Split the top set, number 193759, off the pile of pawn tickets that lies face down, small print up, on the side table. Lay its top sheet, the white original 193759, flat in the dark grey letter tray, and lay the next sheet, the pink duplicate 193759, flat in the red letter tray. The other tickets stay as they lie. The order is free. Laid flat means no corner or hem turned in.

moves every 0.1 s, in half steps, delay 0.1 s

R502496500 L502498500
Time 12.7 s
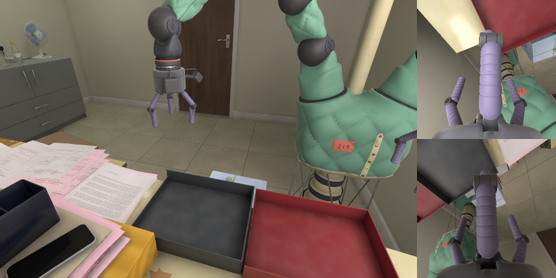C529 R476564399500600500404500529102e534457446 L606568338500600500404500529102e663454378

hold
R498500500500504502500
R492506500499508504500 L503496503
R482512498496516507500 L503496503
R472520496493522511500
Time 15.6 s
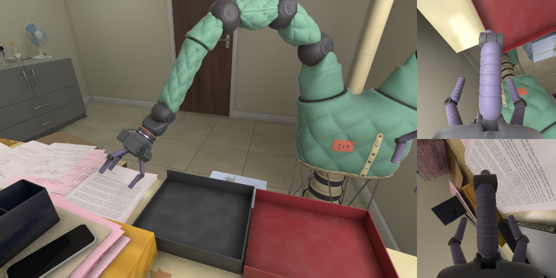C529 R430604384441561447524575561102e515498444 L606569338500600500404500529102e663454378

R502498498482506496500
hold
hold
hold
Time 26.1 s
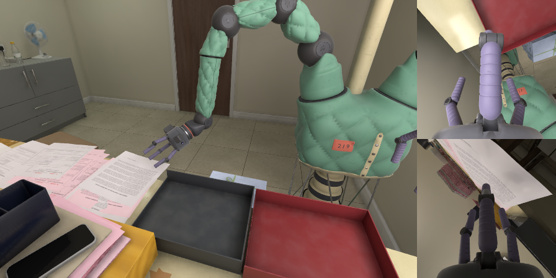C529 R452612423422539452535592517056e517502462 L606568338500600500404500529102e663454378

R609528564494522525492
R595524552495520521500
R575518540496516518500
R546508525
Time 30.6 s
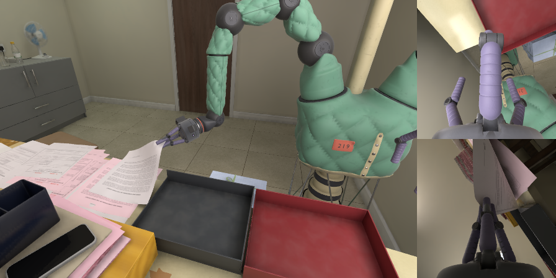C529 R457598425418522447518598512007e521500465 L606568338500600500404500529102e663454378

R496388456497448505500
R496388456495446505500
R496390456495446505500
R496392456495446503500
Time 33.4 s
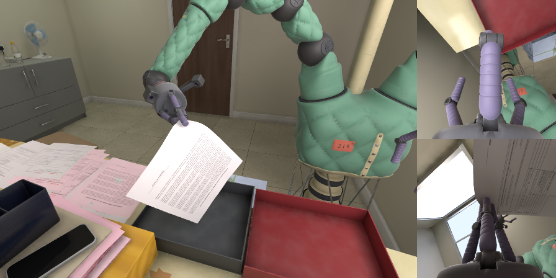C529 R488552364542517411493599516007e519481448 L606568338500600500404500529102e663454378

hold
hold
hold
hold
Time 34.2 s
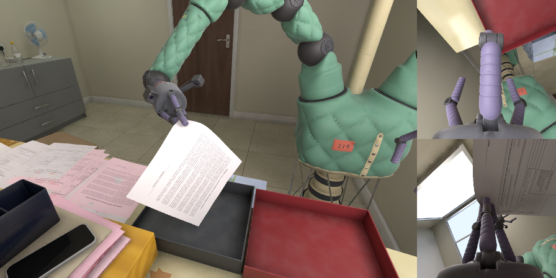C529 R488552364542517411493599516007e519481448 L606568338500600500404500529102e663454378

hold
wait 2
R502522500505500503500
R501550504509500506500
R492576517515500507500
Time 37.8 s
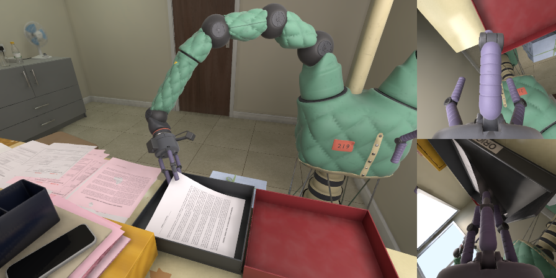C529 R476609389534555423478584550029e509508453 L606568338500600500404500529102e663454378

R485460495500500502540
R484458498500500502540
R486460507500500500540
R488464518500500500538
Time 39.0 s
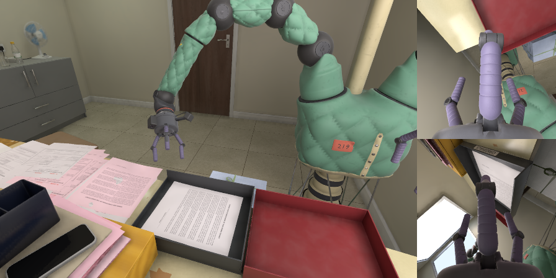C529 R469597404513552416492586551087e513495463 L606568338500600500404500529102e663454378

R491508549488548499500
R491510549490548500495
R491510549489548502493
R491510549489548504500
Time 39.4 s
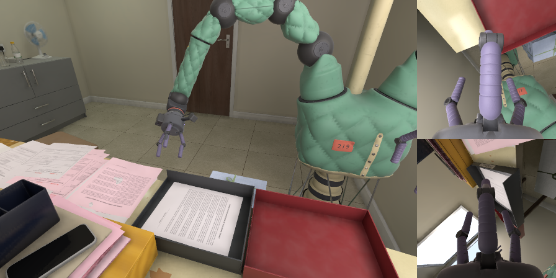C529 R467598412490546412506589546072e516494469 L606568338500600500404500529102e663454378

R491510549489548504496
R489510549489550504500
R491512549489550504495
R491516547488550506500
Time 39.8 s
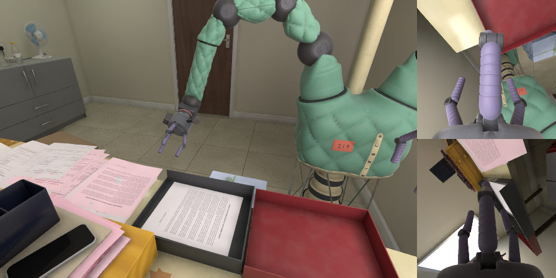C529 R465601420466540415515591537065e519494473 L606568338500600500404500529102e663454378

R495520542490548506495
R496526536490548508500
R500532529492548508494
R501540521492548508500
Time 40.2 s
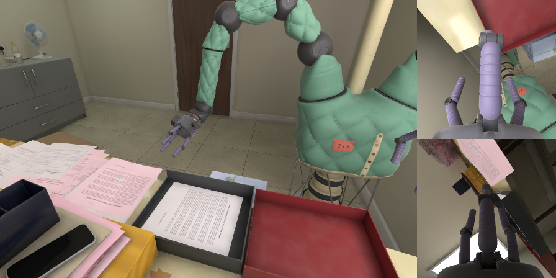C529 R464604426443534425521594527055e520498474 L606568338500600500404500529102e663454378

R505546515491548510494
R506552510491548510500
R507550506492544508496
R508542502494536509500
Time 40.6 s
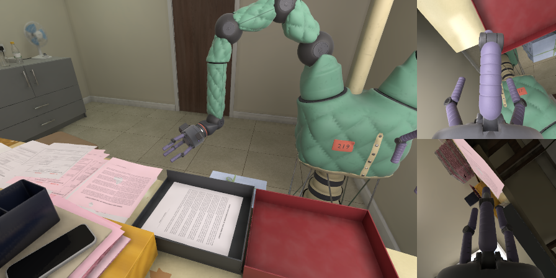C529 R464612428424528441522596517044e520507471 L606568338500600500404500529102e663454378

R506528501497524505500
R506514501499514504500
hold
hold
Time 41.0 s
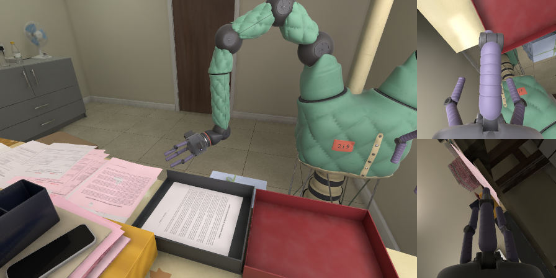C529 R465617429416525452521597512043e520515466 L606568338500600500404500529102e663454378

hold
hold
R497512495
R488528491500502500497
R475538484
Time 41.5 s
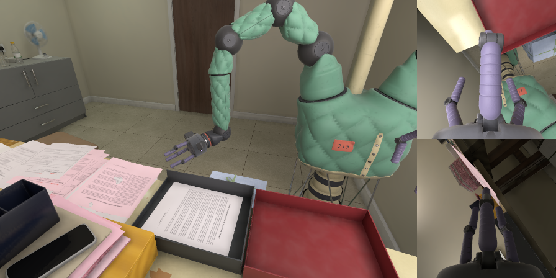C529 R464619428416524452521597512043e520516466 L606568338500600500404500529102e663454378

R464536479500502500494
R458524476
R458514476500500500493
R458502476
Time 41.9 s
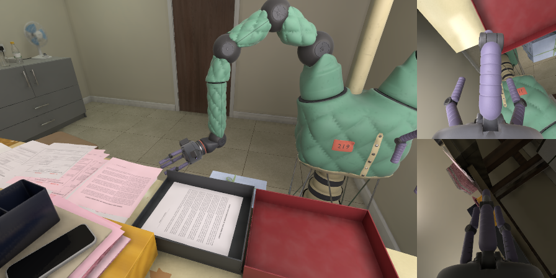C529 R458625425415524453521597512035e519522463 L606568338500600500404500529102e663454378

R464500479
R474496486
R487496493
hold
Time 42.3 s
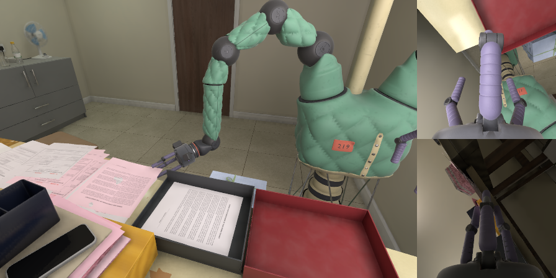C529 R453625422415524453521597512034e517524460 L606568338500600500404500529102e663454378

R500494500500500500474
hold
hold
hold
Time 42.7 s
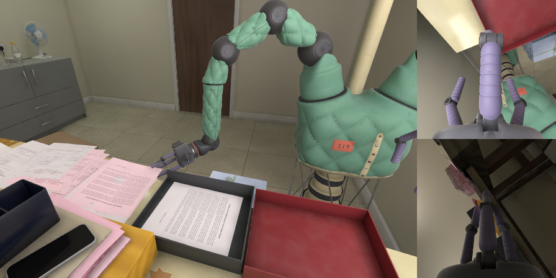C529 R452625421415524453521597512031e517524460 L606568338500600500404500529102e663454378

hold
hold
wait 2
R503472503 L508498500
R503444505 L515498497
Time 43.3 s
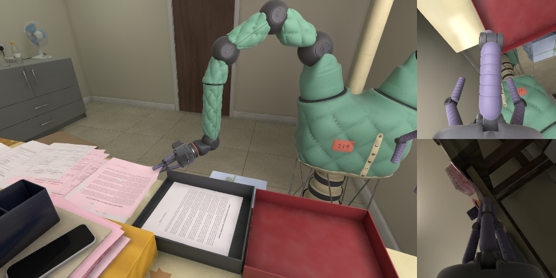C529 R452625421415525453521597512006e517524460 L606568338500600500404500529102e663454378

R502408502500496502500 L528496494
R503386497500492502500 L537496490
R500370484497482503500 L546496488
R495362468497472503500 L550496487
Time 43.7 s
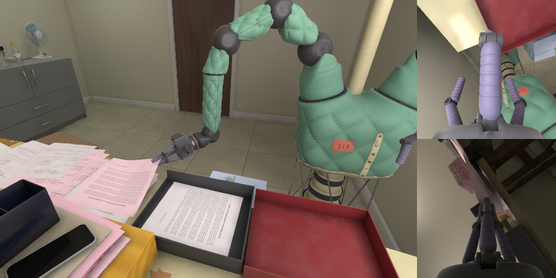C529 R452614422416524452521597512006e518513461 L609569337500600500404500529102e665454378

R491356457495462505500 L550498487
R492356453495456505500 L548498488
R493354451495454505500 L539496490
R493354451495454505500 L530496493
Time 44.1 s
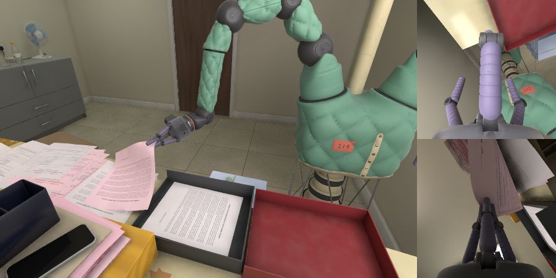C529 R451592416425521437516598513006e521496464 L616569335500600500404500529102e671453377

R493354451495454505500 L519498496
R495354450495454505500
R504356448495452505500
R519364443495452503500
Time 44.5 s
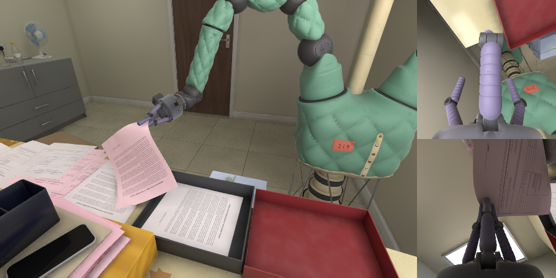C529 R450570407442517420510598514006e525481465 L620569334500600500404500529102e673453377

R553390436495452503500
R588418430496454501500
R615448428498458502500e534468485
R629466429498462502500
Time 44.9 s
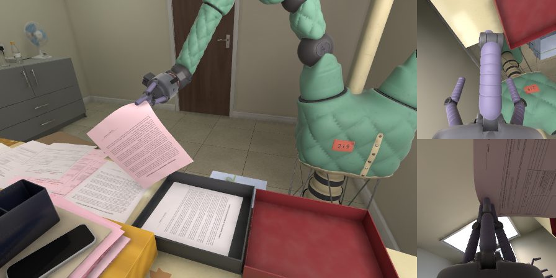C529 R456551397464515408505599514006e528471465 L620569334500600500404500529102e673453377

R637476431500464500500
R638482433500466500500
R638484433500466500500
R639484431498466500500
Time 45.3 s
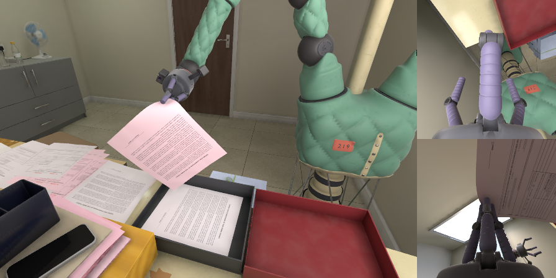C529 R476547386483514403503599514006e534466462 L620569334500600500404500529102e673453377

R639484431498466500500
R638484433498466500500
R638484433500466500500
R638482433500466502500
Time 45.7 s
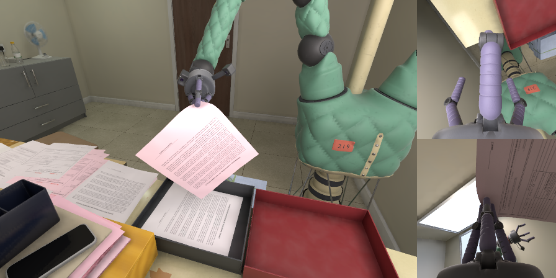C529 R498545375501514401500599514006e539463459 L620569334500600500404500529102e673453377

R638484433500466500500
R638484433500468500500
R638492433500468500500
R636500432500470500500
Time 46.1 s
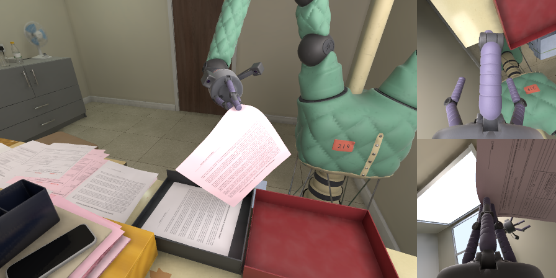C529 R520543364519514403498599514006e542460455 L620569334500600500404500529102e673453377

R633516430502474500500
R629526429504478501500e508522446
R625534428503480503500e511528443
R616536432503482503500
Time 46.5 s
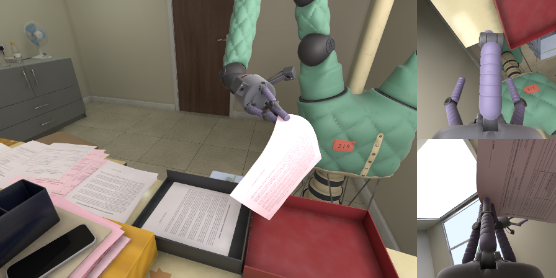C529 R541545352533515407495599514006e544461448 L620569334500600500404500529102e673453377

R599532443502486502500
R578526456502488500500
R547516474
R523506487
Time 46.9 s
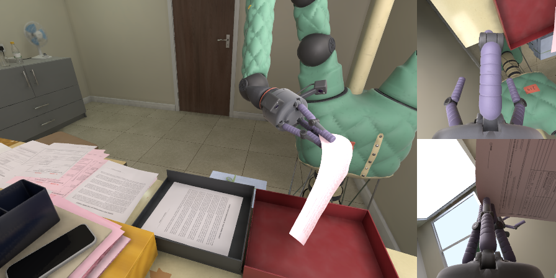C529 R558550342541517410493599515006e546465440 L620569334500600500404500529102e673453377

hold
hold
hold
hold
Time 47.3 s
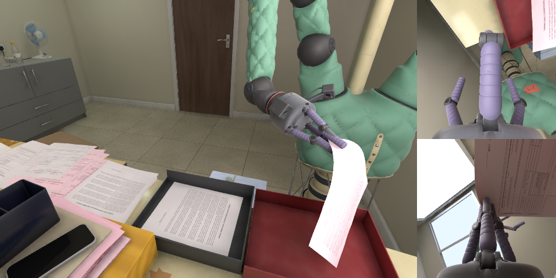C529 R560552340543517411493599516006e546466438 L620569334500600500404500529102e673453377

hold
L503496503
L503494503
hold
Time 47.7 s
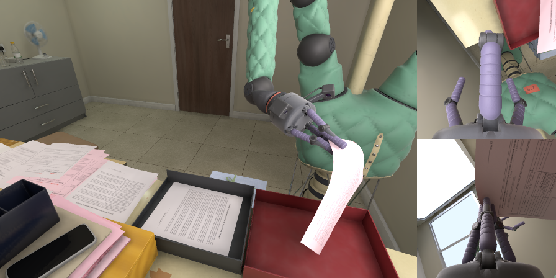C529 R560552340543517411493599516006e546466438 L620569334500600500404500529102e673453377

hold
hold
hold
hold
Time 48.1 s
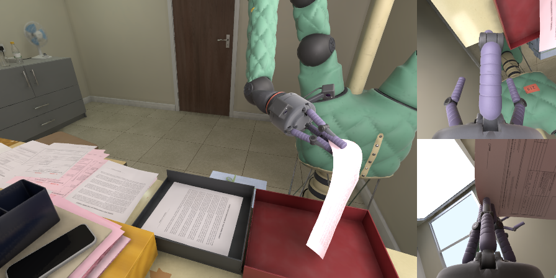C529 R560552340542517411493599516006e546466438 L620568334500600500404500529102e673452378

hold
hold
hold
hold
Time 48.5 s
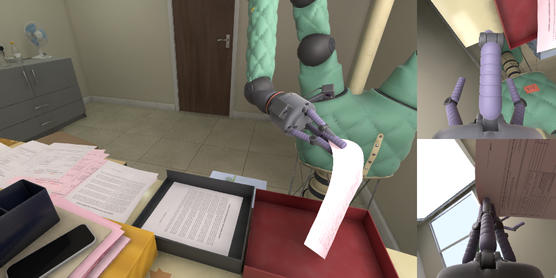C529 R560552340542517411493599516006e546466438 L620568334500600500404500529102e673452378

hold
R503500503
R502522500505500503500
R500550502511500507500
R489574514517500508500
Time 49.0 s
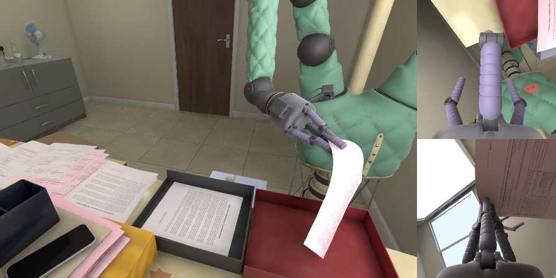C529 R560552340542518411493598516006e545466438 L620568334500600500404500529102e673452378

R476586534519500508500
R462580559521500509500
R452572577518500510500
R446562586518500510500
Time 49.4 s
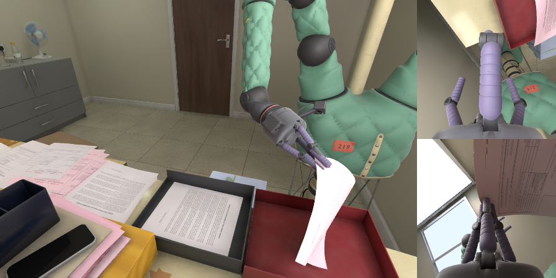C529 R557565344542528413488596525006e542471436 L620568334500600500404500529102e673452378

R445562588518500510500
R458572579519502508500
R472588568519502508500
R490602551519504508500
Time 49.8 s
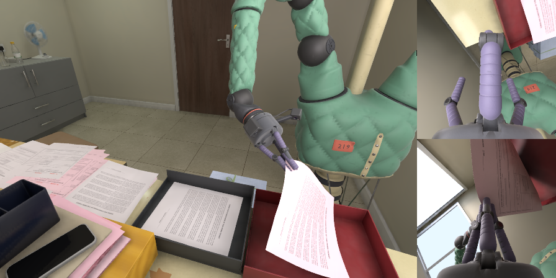C529 R548576358540538416484592534006e537473442 L620568334500600500404500529102e673452378

R502610537519504508500
R507612524517504508500e480570481
R508608512517502508500e487572477
R505596503513502507500e485568474
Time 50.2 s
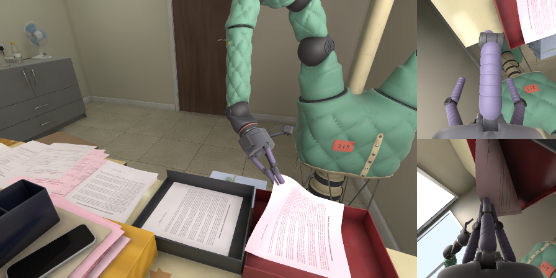C529 R547593364536548420481588543006e532482441 L620568334500600500404500529102e673452378

R503578497511500507500e489556475
R503552497507500504500
hold
hold
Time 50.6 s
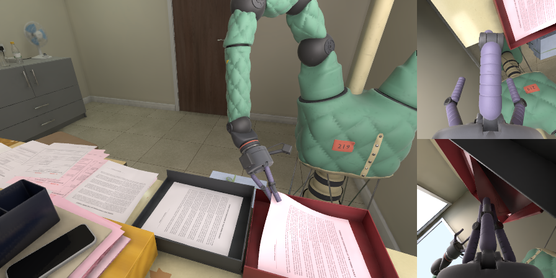C529 R547608364535554423478584549006e530492437 L620568334500600500404500529102e673452378

R502498502
hold
hold
R502496500500500500522
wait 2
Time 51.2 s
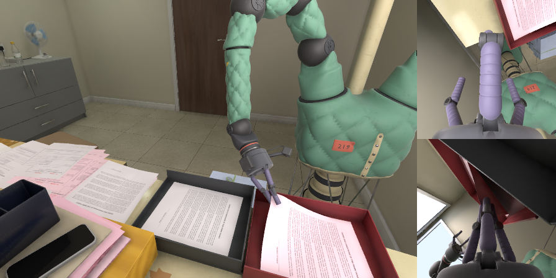C529 R547609364535554423478584550006e530492437 L620568334500600500404500529102e673452378

hold
hold
hold
hold
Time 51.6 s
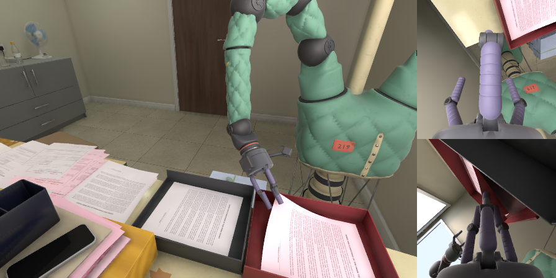C529 R547609364535554423478584550028e530492437 L620568334500600500404500529102e673452378

hold
R498488500500500502515
R491474496
R485462495500500500540
R484458498500500500540
R486460507500500500540
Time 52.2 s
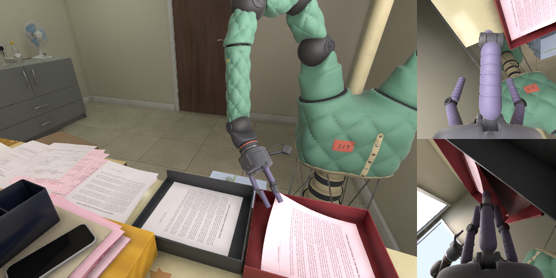C529 R546606364534554423478584550037e531490437 L620568334500600500404500529102e673452378

R488466518500500500533
R488466528
R490468537
R487458550
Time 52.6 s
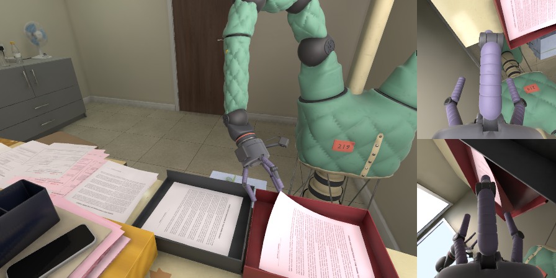C529 R543601366534554423478584550087e531485440 L620568334500600500404500529102e673452378

R483446566
R478436579
R479432585
R482436578
